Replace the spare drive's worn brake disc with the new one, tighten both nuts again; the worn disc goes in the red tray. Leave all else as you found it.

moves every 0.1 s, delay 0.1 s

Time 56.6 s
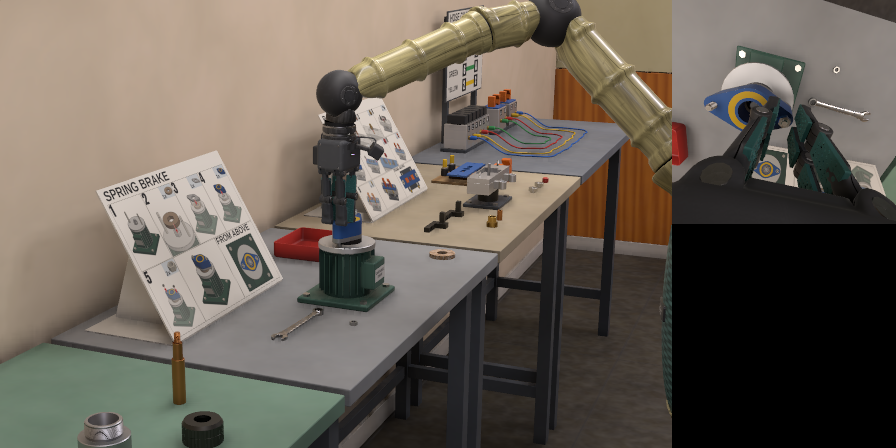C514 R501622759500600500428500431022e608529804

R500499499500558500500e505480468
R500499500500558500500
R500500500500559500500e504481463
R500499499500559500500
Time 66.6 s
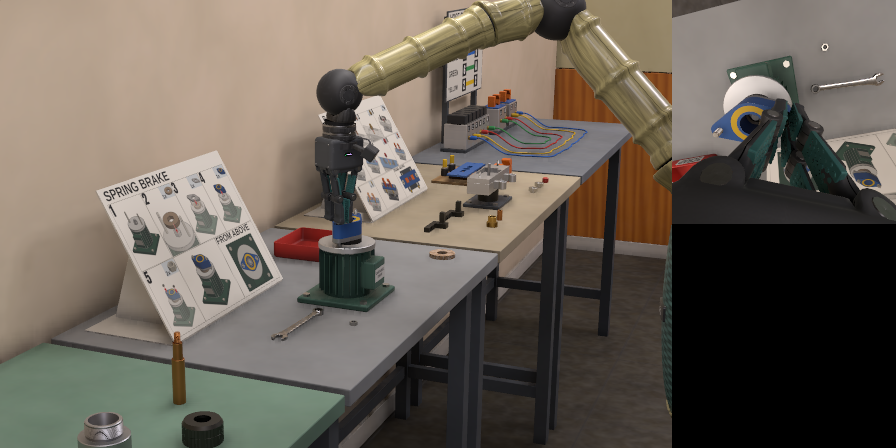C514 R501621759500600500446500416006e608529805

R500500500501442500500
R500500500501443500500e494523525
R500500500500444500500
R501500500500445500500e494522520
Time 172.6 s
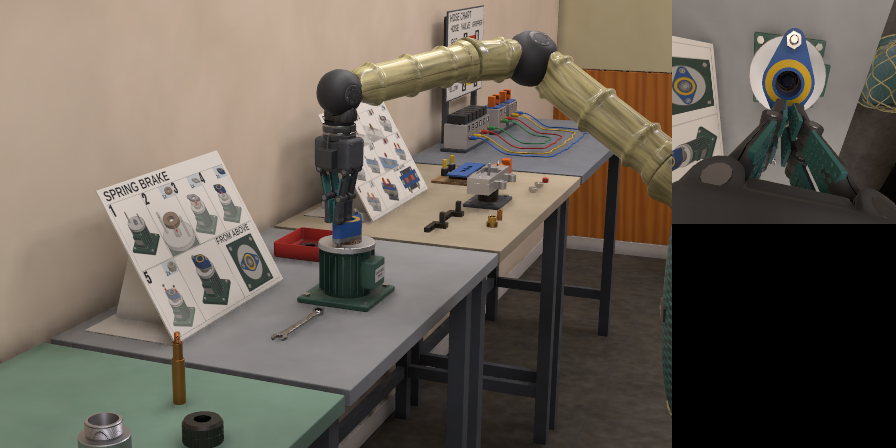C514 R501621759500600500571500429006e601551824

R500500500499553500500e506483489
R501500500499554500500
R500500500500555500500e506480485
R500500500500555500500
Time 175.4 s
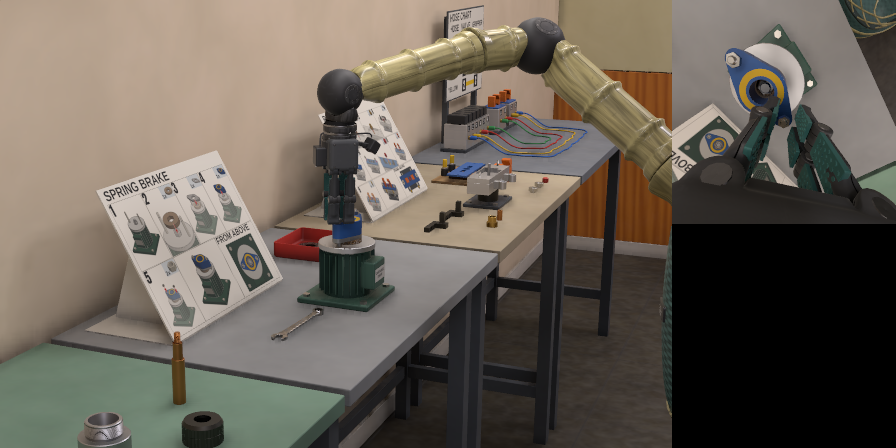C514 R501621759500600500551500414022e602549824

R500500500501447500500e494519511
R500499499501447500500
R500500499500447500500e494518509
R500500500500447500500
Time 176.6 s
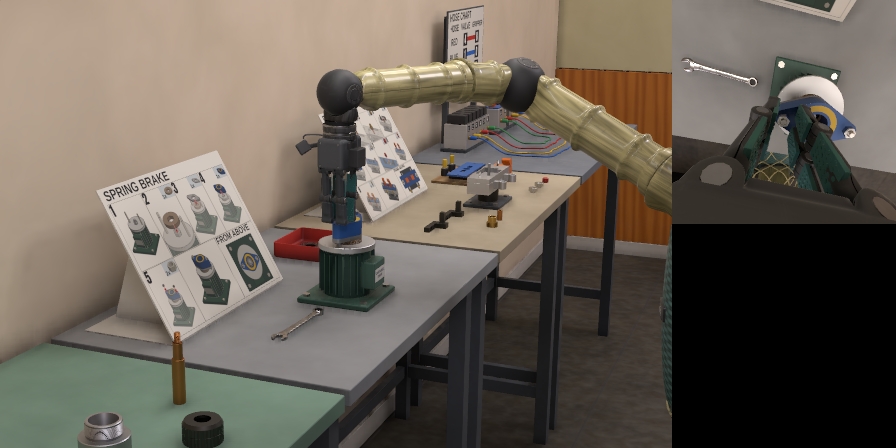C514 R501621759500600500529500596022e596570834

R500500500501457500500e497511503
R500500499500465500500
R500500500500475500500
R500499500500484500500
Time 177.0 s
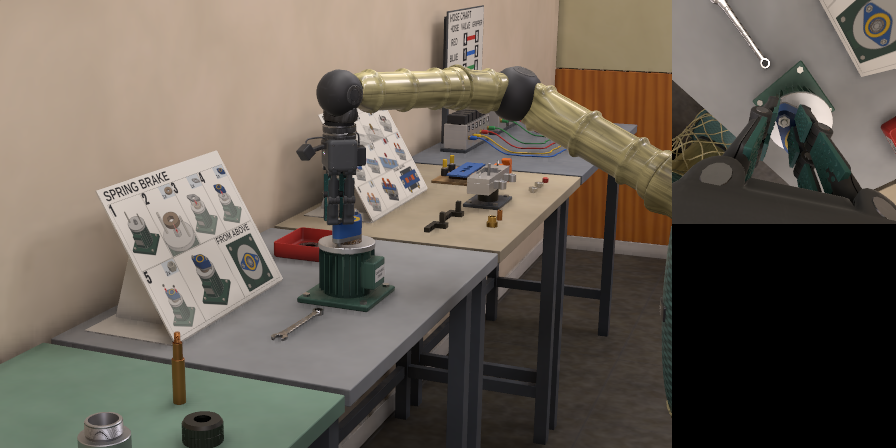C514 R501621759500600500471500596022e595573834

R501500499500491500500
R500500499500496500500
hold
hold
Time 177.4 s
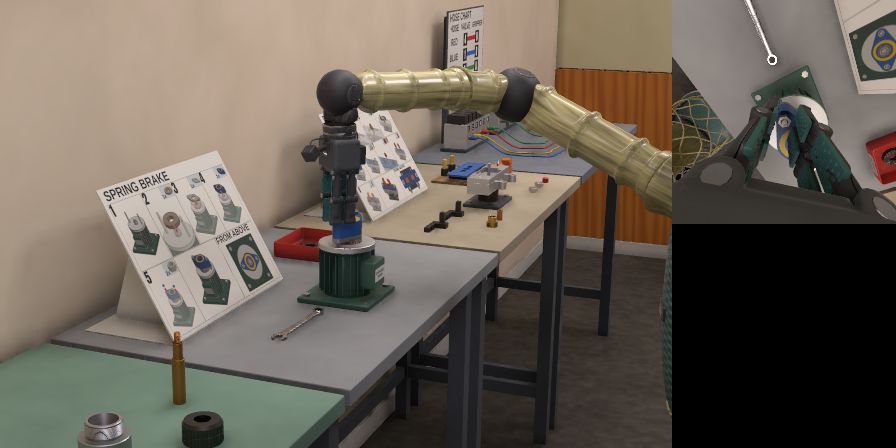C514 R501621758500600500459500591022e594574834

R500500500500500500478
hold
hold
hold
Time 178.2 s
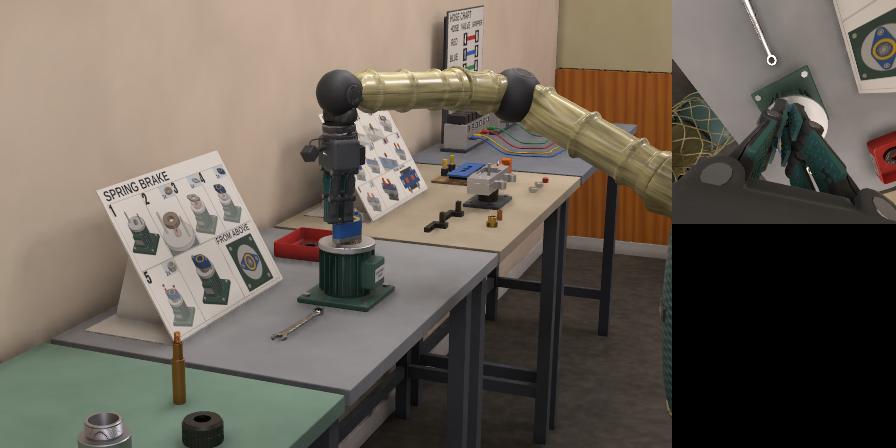C514 R501621758500600500469500595006e595573834

R501500500500547500500e503490497
R501500500500552500500
R501500500500553500500e503488496
R501500500500553500500
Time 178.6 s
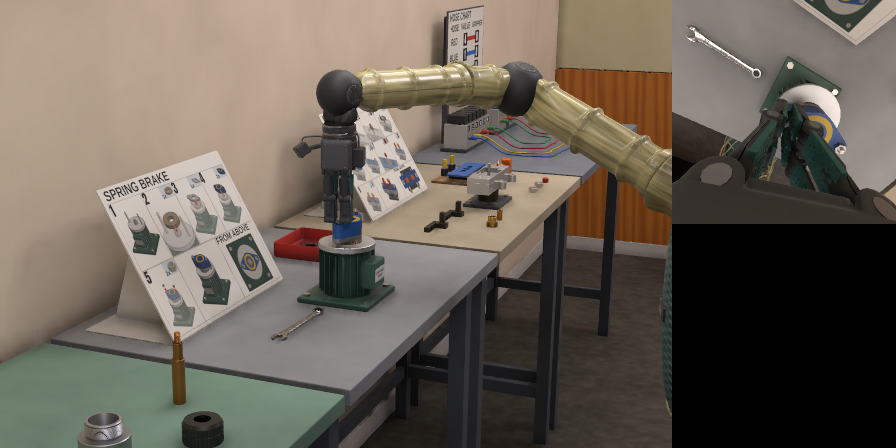C514 R501621759500600500538500592006e596568833

R501500500500553500500e504486495
R501500500500553500500
R501500500499553499500e504486494
R501500500499554499500
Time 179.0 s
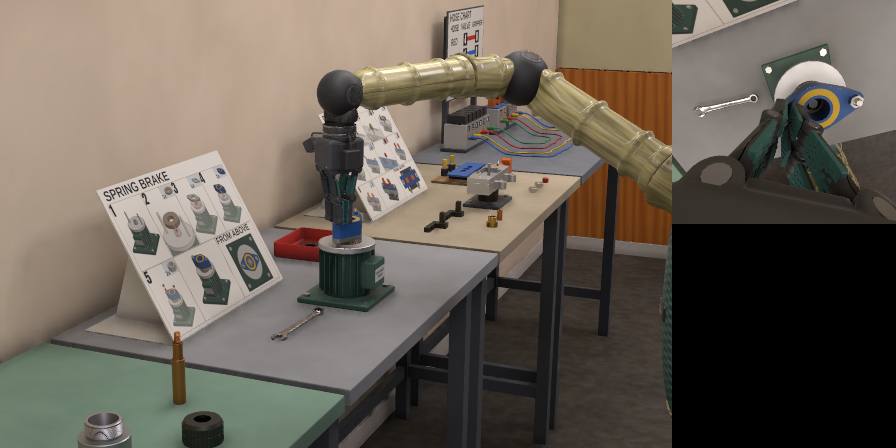C514 R501621759499600500593500537006e598562831

R501500500500554500500e504485493
R501500500500553500500
R501500500499553500500e505484492
R501500500500553500500
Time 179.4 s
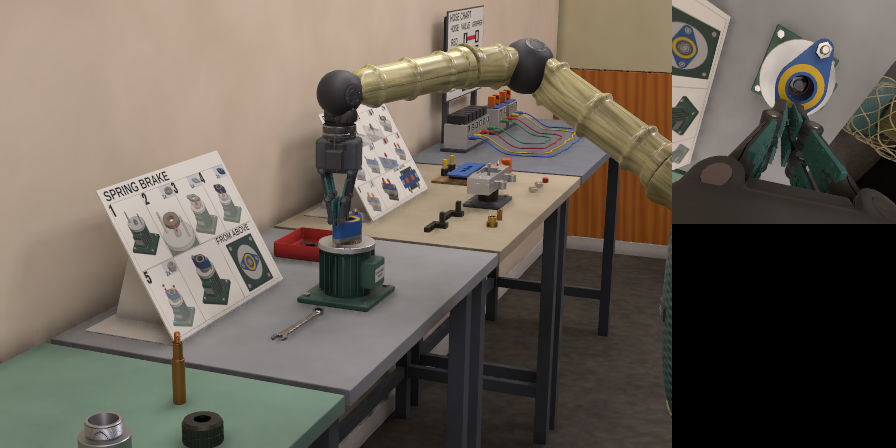C514 R501621759500600500591500459006e600555827

R501500500500553500500e505483490
R501500500499553500500
R501500500499554500500e506482488
R501500500499555500500
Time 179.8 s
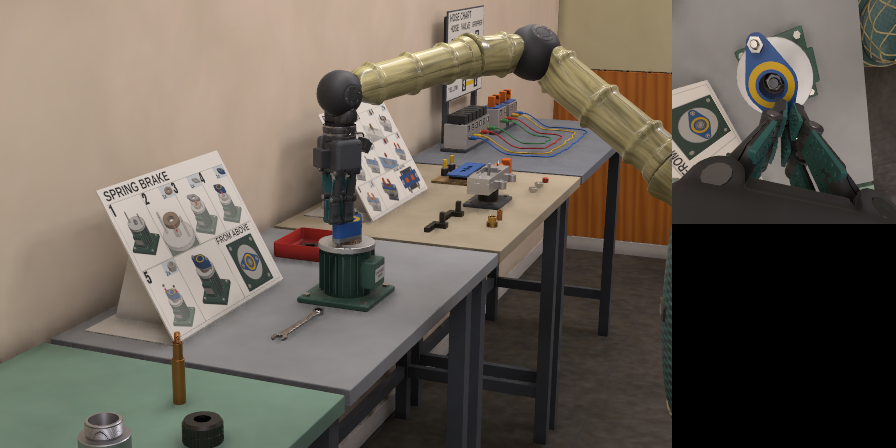C514 R501621759500600500534500406006e603547822

R501500500500555500500e506481485
R501500500500556499500
R501500500499556499500e505479481
R501500500500556500500
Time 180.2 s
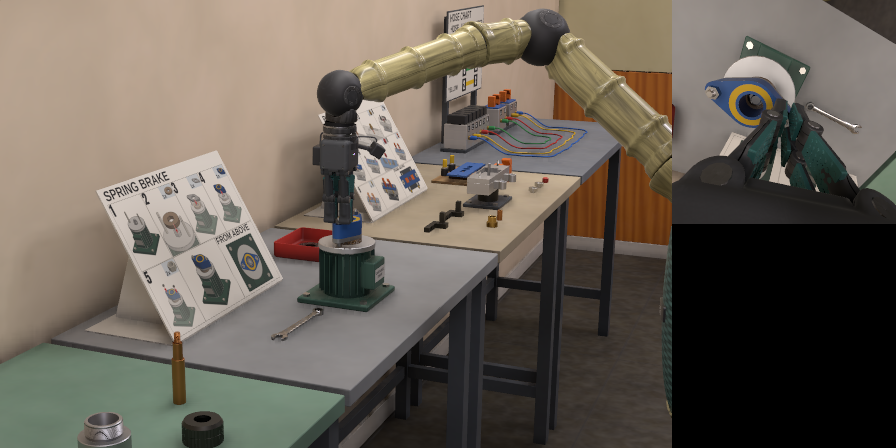C514 R501622759500600500444500417005e605538815

R501500500500556499500e505479477
R501500500499557499500
R501499500499556500500e506480473
R501499500500544500500
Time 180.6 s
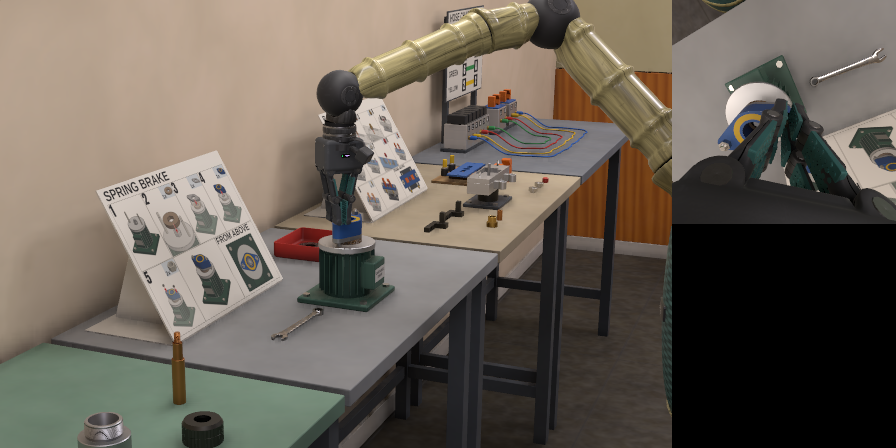C514 R501622759500600500402500478005e608529804

R501499500500528500516
R501499500500514500500
hold
R500500499
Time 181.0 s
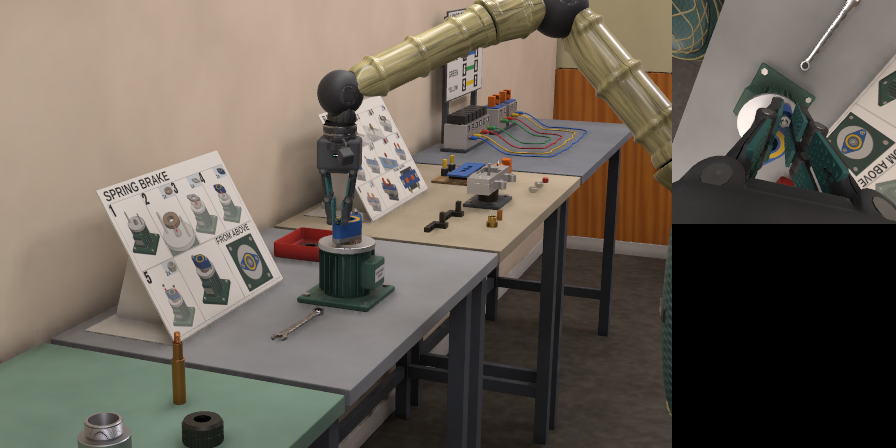C514 R501621759499600500401500515022e609526799

R500500499500498500500
R500500499500487500500e497507510
R500500500500472500500
R500501501501457500500e495517524
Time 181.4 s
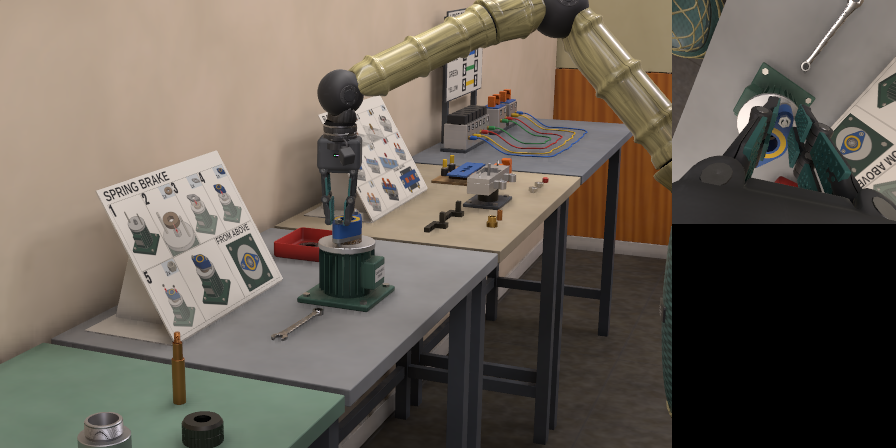C514 R501622759500600500400500494022e608528803

R500500500501447500500
R500500500500444500500e493522526
R500500499500444500500e493523525
R500500500501444500500
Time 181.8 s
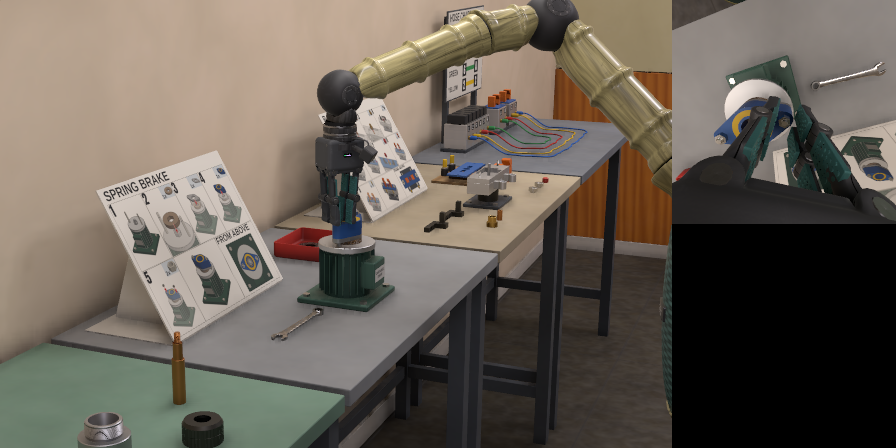C514 R501621759500600500429500430022e606537814

R500500500501445500500e493522519
R500500499500446500500
R500501500500446500500e494521516
R500500500501446500500
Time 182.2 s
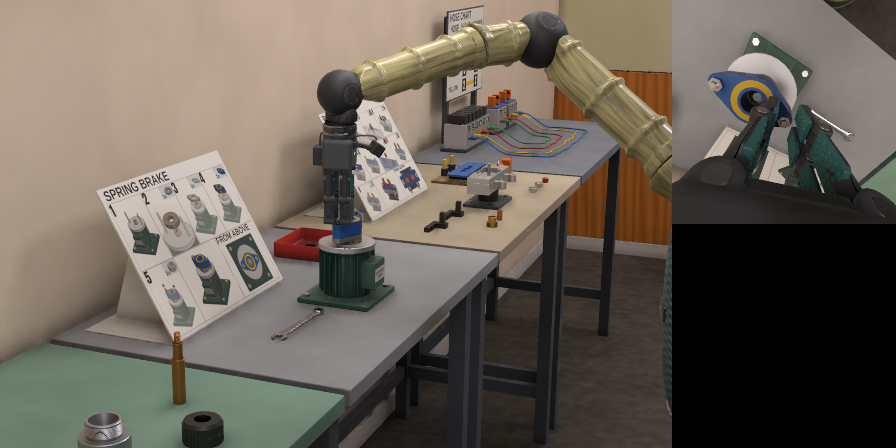C514 R501621759500600500505500400022e603546822

R501500499501447500500e494519513
R500500499500448500500
R500501500500447500500e494519511
R500500500501447500500
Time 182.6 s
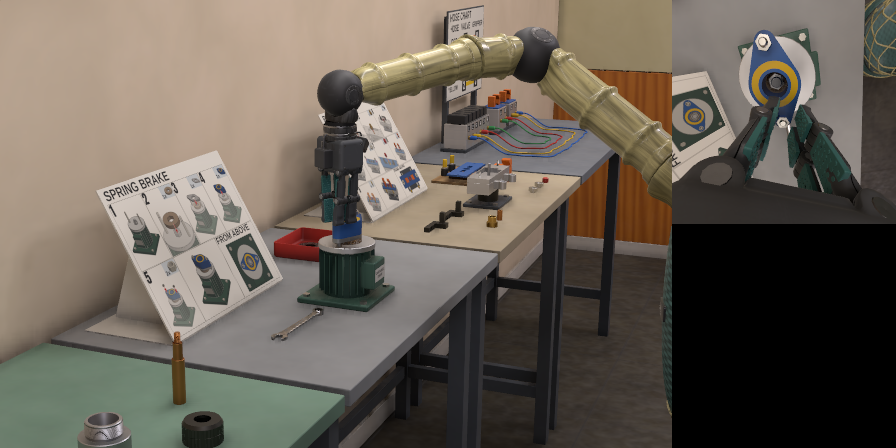C514 R501621759500600500575500434022e601554827

R500500499501447500500e494518509
R500500499500447500500
R500501500500447500500e495517508
R501500500501447500500
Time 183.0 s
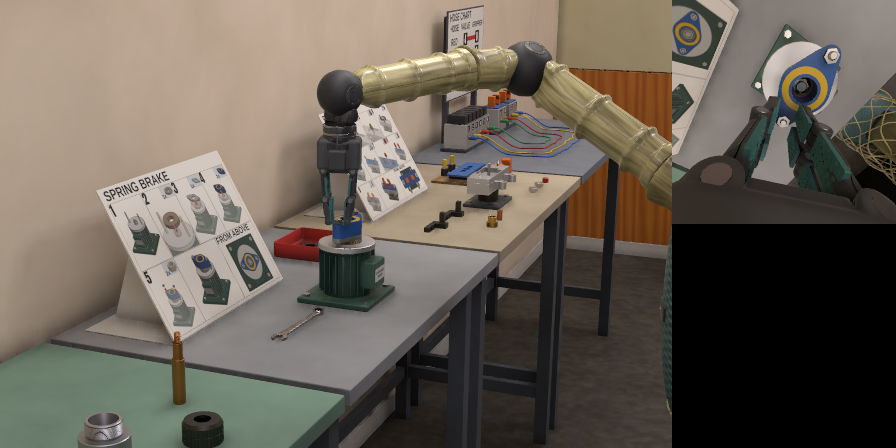C514 R501622759500600500598500519022e598562831

R500499499501447500500e496515506
R500499499500447500500
R500501500500447500500e495515505
R500500500500448500500
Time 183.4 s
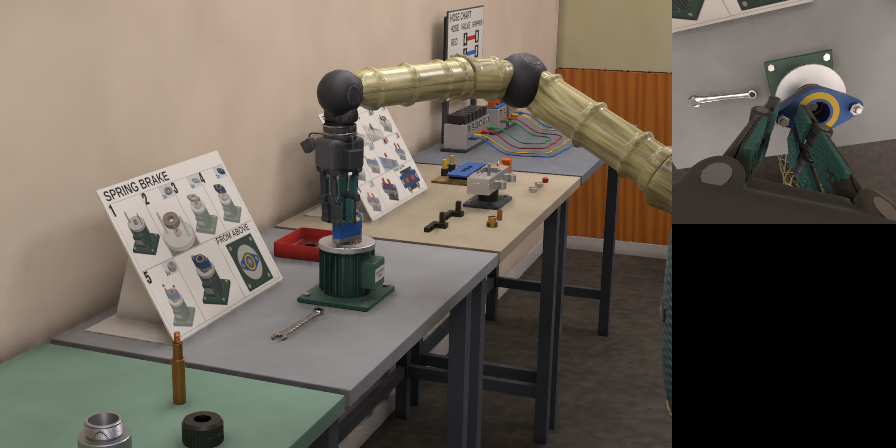C514 R501621759500600500562500578022e597568833

R500500499500450500500e495513503
R500500498501453500500
R500500499501458500500e496511502
R500499499500467500500
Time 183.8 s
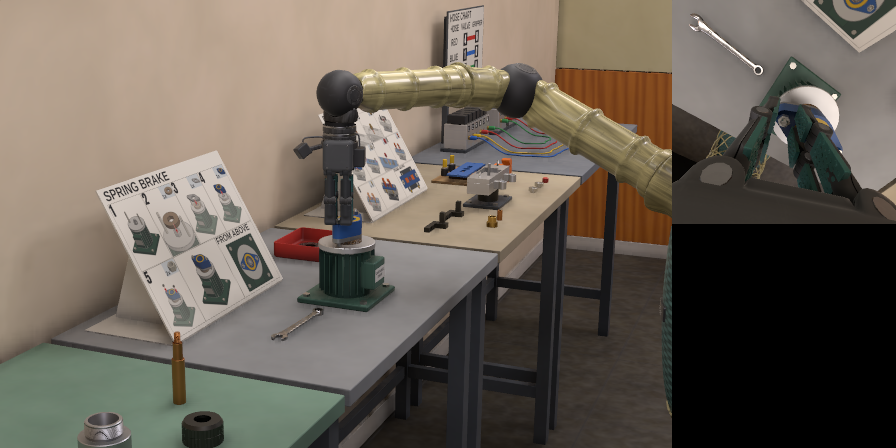C514 R501621758500600500493500600022e595573834

R500500500500476500500
R500500500500484500500
R501500500500491500500
hold
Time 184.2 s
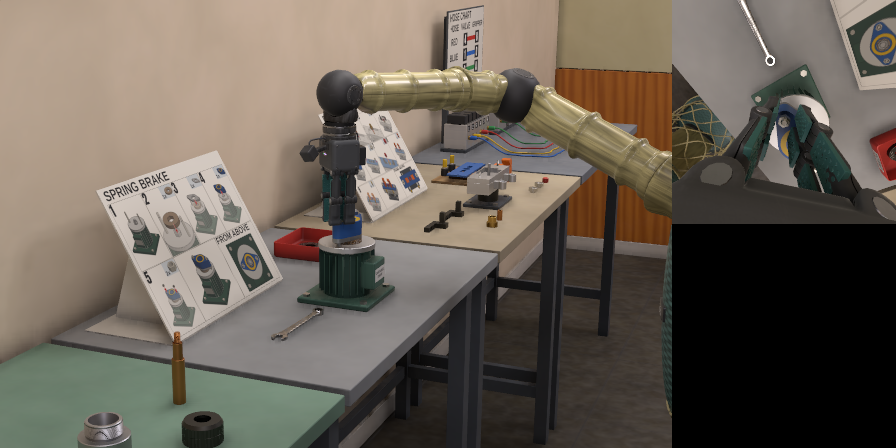C514 R501621758500600500461500592022e595574835

R500500500500499500500
hold
hold
R500500499500500500478
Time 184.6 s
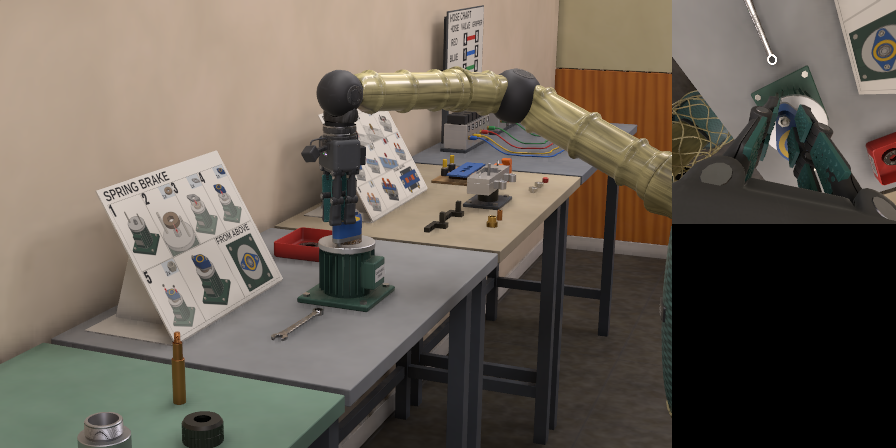C514 R501621759500600500459500591022e594574835

hold
hold
hold
hold
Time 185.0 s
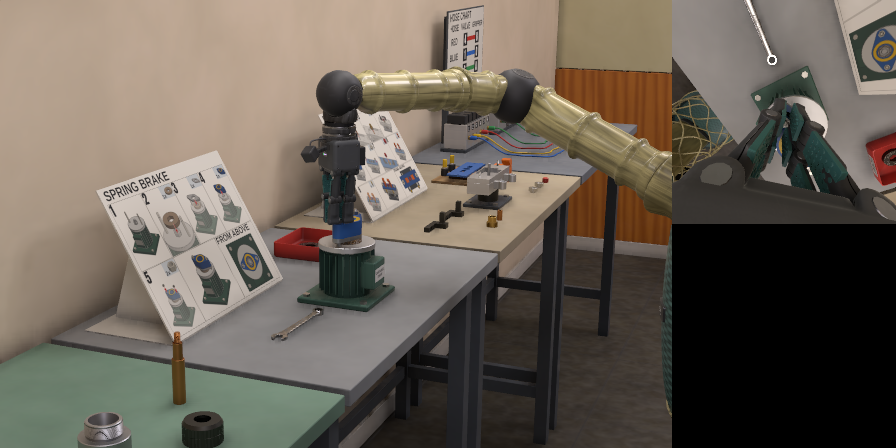C514 R501621758500600500459500591006e594574835

hold
R501499500500505500500
R501499500500518500500e500499500
R501499500500532500500
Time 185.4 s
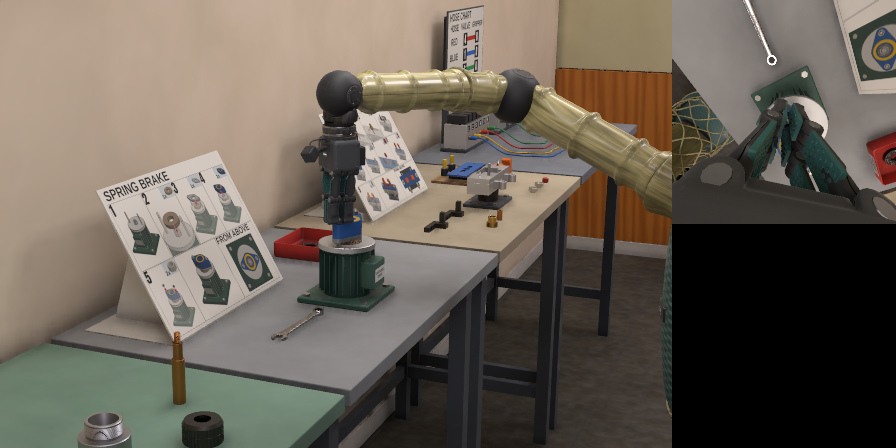C514 R501621758500600500465500594006e594574835

R501499500500543500500e503491498
R501499500500550500500
R501499500500553500500e504487496
R501500500500553500500
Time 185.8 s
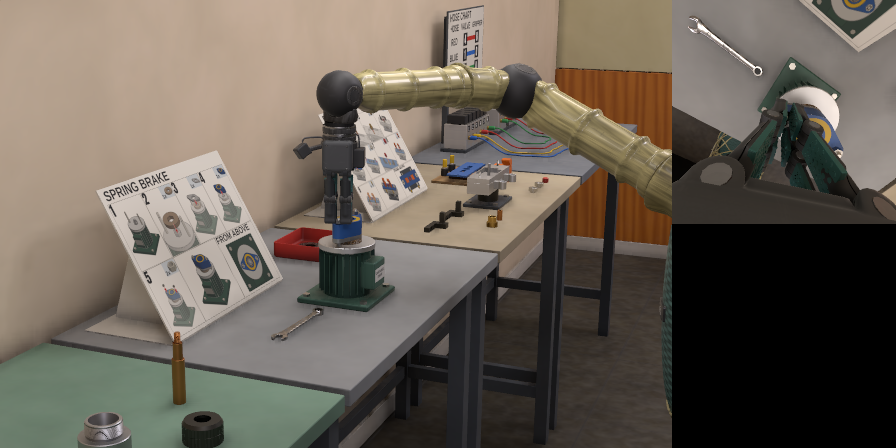C514 R501621758500600500531500595006e596569833

R501500500499554500500e504487496
R501500500499554500500
R501500500499553499500e504486494
R501500500500553499500e504487494
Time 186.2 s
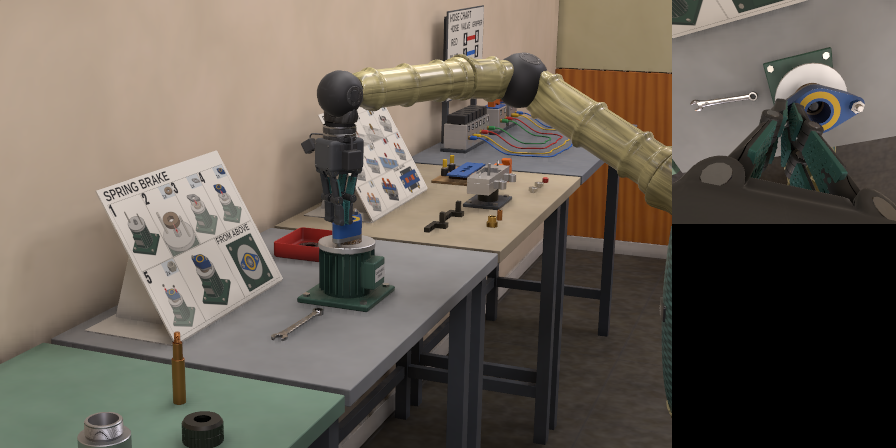C514 R501622759499600500594501535006e598563831

R501500500500553499500
R501500500500553499500e504484492
R501500500500553500500
R501500500499554500500e505484492
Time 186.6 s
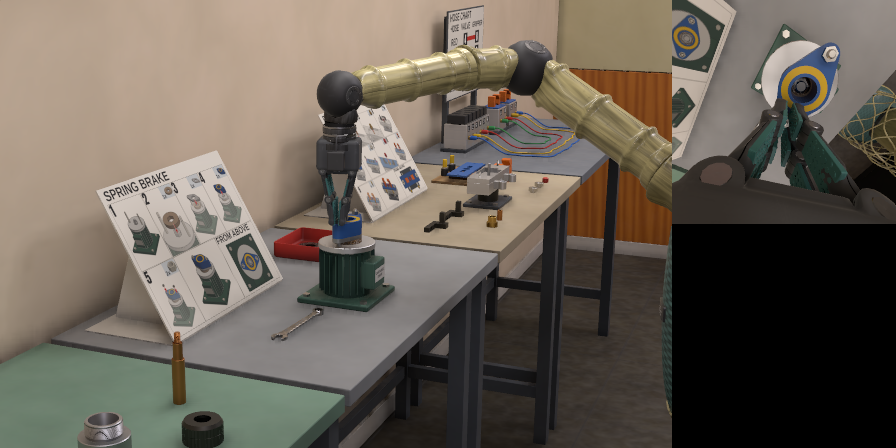C514 R501622759500600500594501466006e600556828

R501500500499554500500
R501500500499553500500e505483490
R500500500499553500500
R500500500499555500500e505482488
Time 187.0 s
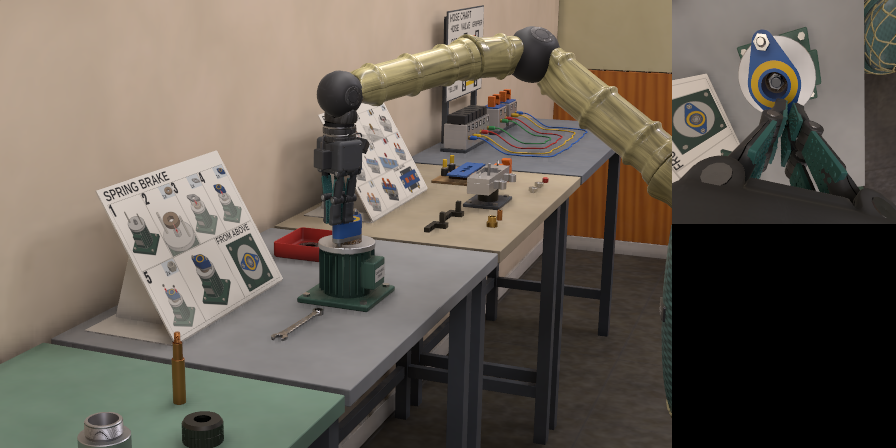C514 R501622759500600500532500405005e602548823

R500500500499556500500
R500499500499556500500e506480484
R500499500499555500500
R500499500500555500500e505480481
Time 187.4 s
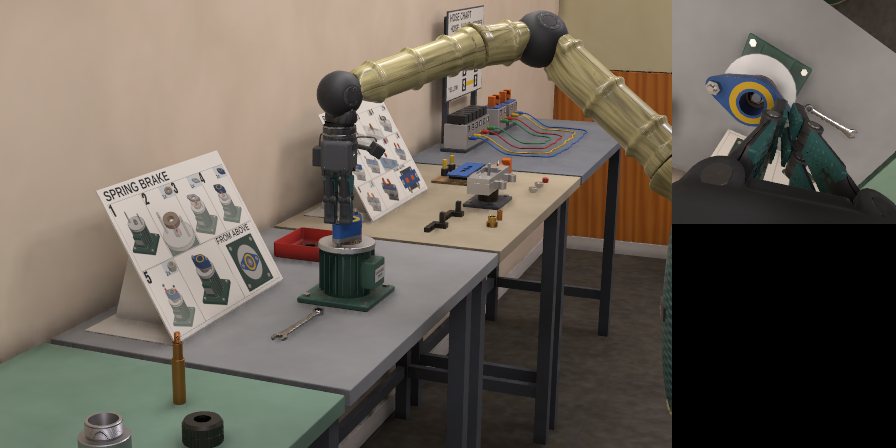C514 R501622759500600500450500413005e605539816

R500499500500556500500
R500499500499556499500e506479476
R500499500499557500500e506480475
R500499500500549500500
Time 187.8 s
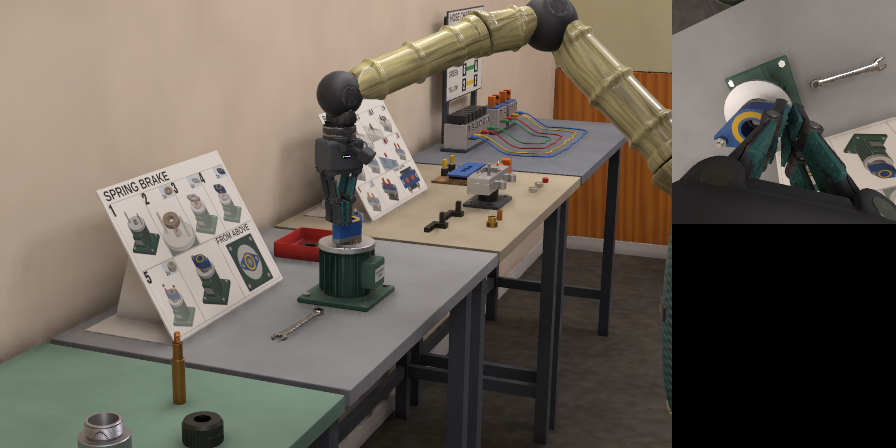C514 R501622759500600500402500480005e607531806

R500499500500534500500
R500499500500519500516e502493491
R500499500500508500500
hold
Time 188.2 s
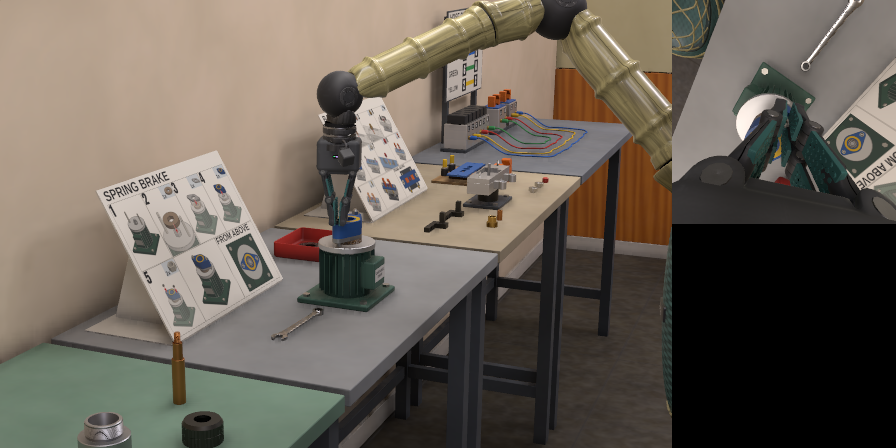C514 R501622759500600500401500514020e608527801

hold
R500500499500492500500
R500500499500478500500
R500500500500463500500e496515521
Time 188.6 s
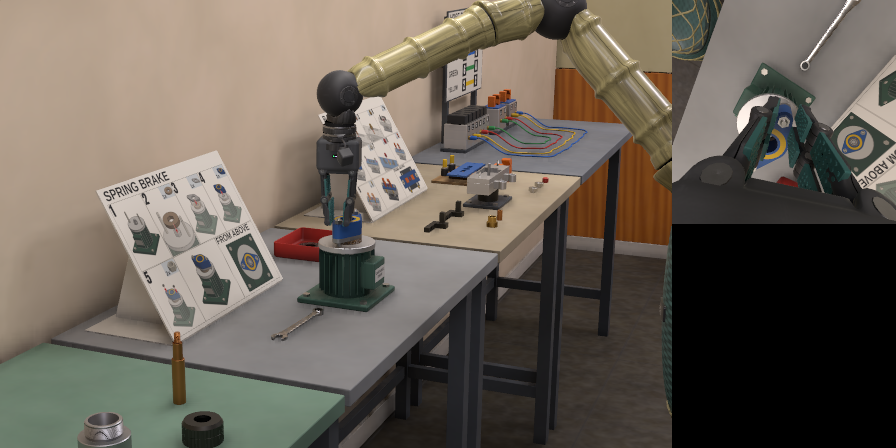C514 R501622759500600500400500506022e608528803

R501500500501450500500
R501501500501444500500e494523527
R500500499500444500500
R500500500500444500500e493523523
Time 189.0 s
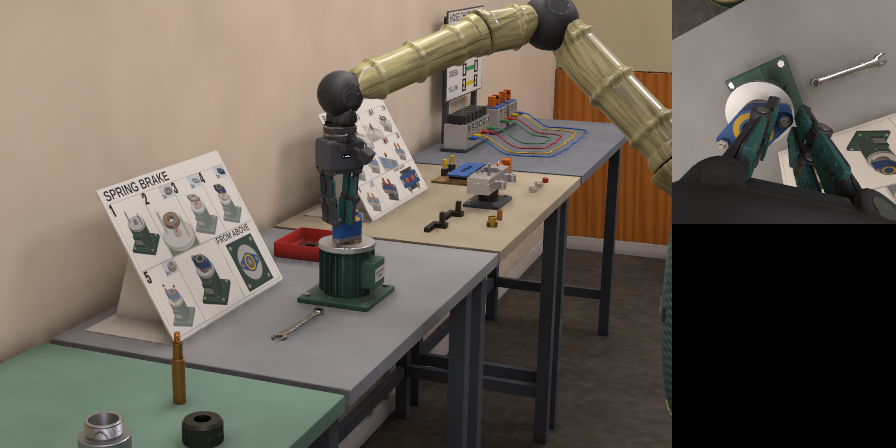C514 R501622758500600500423500436022e606537814

R500500500501444500500
R500500500501445500500e493522518
R500500499500446500500
R500501500500447500500e494520515
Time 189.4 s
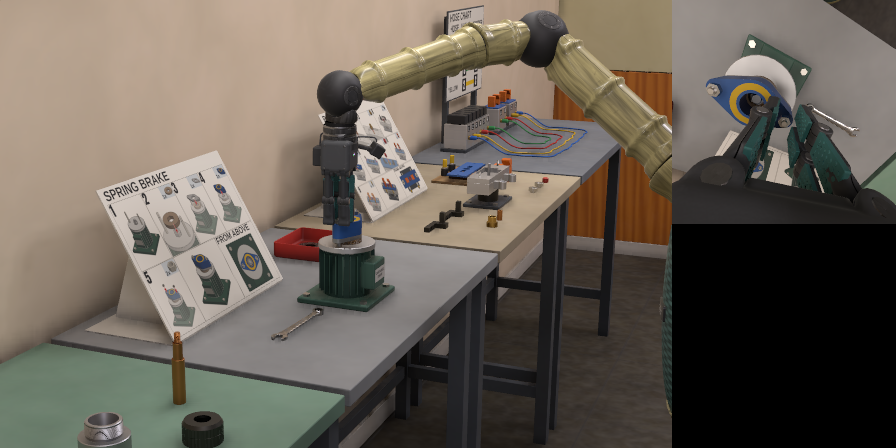C514 R501622759500600500507500400022e603546822

R500500500501447500500
R500500499501447500500e494519511
R500500499500447500500
R500501500500447500500e494518510
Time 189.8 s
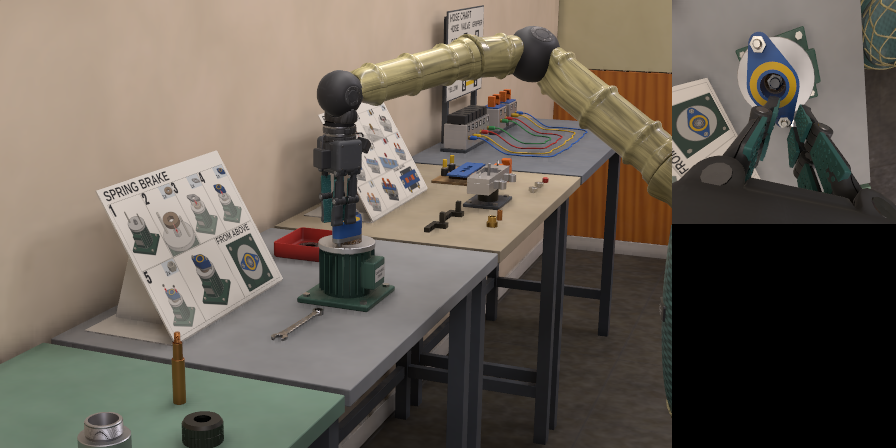C514 R501622759500600500577500436022e601554827

R500500500501447500500
R501500499501447500500e494517508
R500500499500447500500
R500501500500447500500e495517507
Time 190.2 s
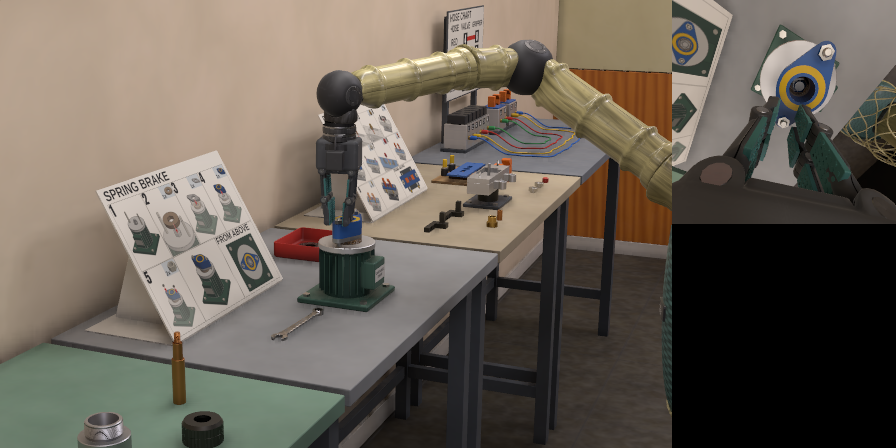C514 R501622758500600500600500501022e598561830

R500500499500447500500
R501500499501447500500e495515505
R500500500501447500500
R500500500500448500500e496514505
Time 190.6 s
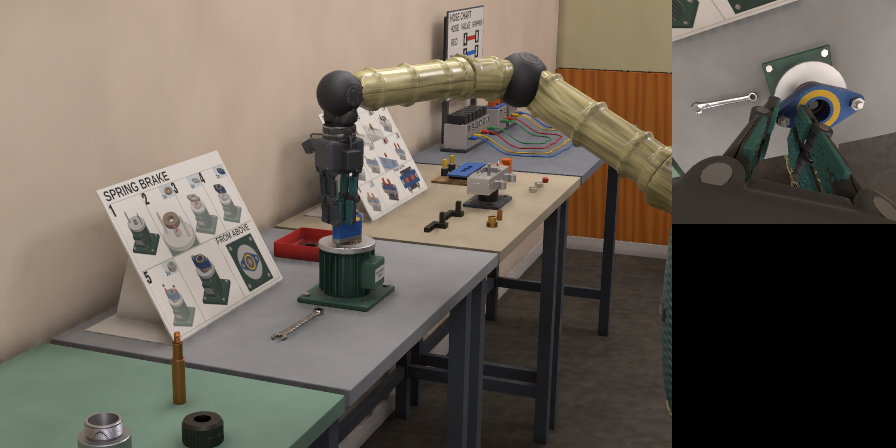C514 R501622759500600500561500579022e596567833

R500500499500449500500
R500501499500452500500e496512503
R500500499500455500500
R500500500500463500500e496510502
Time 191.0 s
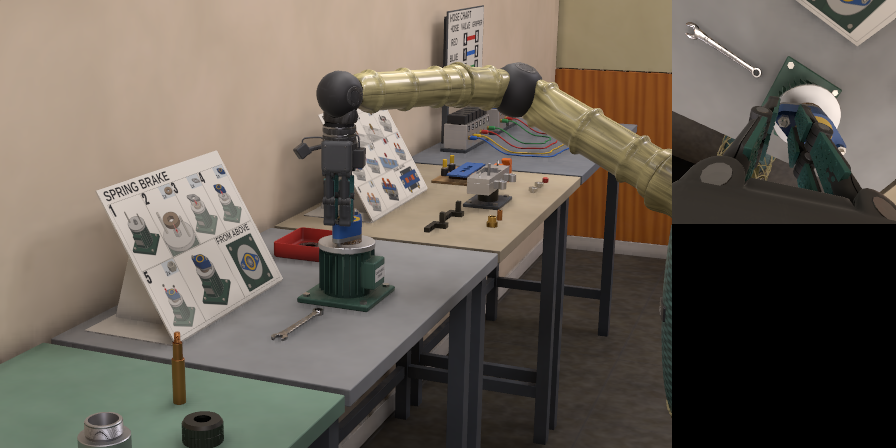C514 R501622758500600500492500600022e595573834

R500500500500472500500
R500500499500481500500
R500500499501489500500
R500500500500495500500
